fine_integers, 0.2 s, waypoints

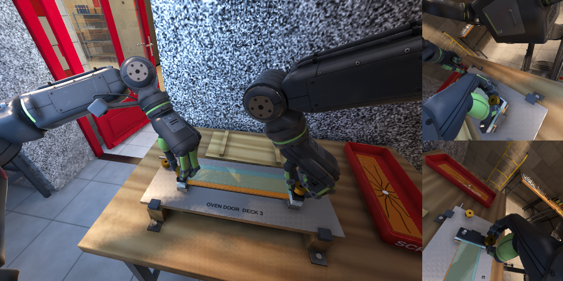R 372 -128 132, 1 1 -100, -18 -98 -1, 17, tips 13 31 123, 24 64 125, 6 62 125, -10 43 56, -22 42 50. L 373 142 132, 0 -1 -100, 47 88 -1, 18, tips 14 -30 124, 24 -62 125, 7 -64 125, -10 -43 56, -22 -42 50. Base. Camera 106 17 431, 79 15 -59, 18 -98 0
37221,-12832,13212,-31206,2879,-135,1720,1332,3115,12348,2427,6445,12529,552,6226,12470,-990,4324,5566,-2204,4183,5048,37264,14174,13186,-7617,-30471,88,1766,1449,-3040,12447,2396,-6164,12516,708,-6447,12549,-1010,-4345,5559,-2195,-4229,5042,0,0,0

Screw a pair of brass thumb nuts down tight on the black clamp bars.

37459,-12688,13349,-31162,2799,-90,241,1880,4816,11797,2227,5496,12229,552,5428,12170,-1000,4347,5556,-2131,4101,5117,37335,14167,13287,-7456,-30465,-8,270,1448,-4390,12046,2295,-5613,12366,604,-5646,12250,-1013,-4302,5569,-2126,-4144,5079,14,-9,-3
